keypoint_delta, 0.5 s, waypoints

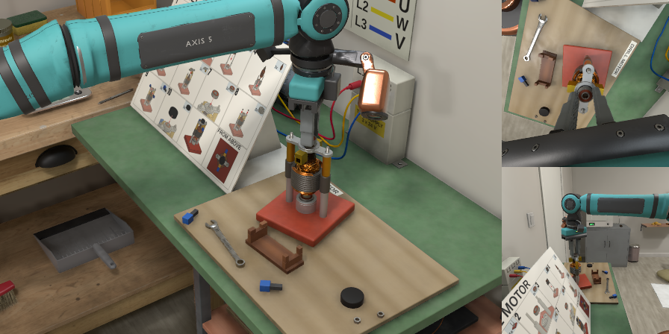R 98 664 1068, 1 100 0, 31 0 95, 24. Camera 853, 0 56 83, 100 0 0

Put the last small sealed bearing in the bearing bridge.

R501517500506500522492500478
